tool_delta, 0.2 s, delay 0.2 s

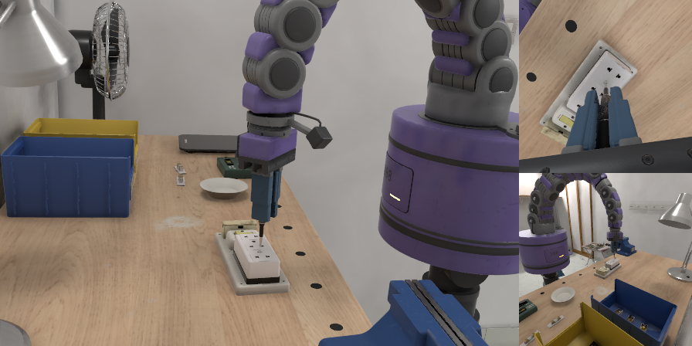R 27 320 847, 0 100 -1, -46 0 -89, 14. Base. Camera 443, 2 29 96, 100 -6 0

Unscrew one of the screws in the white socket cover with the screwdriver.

R498503500500500608491 B500500500
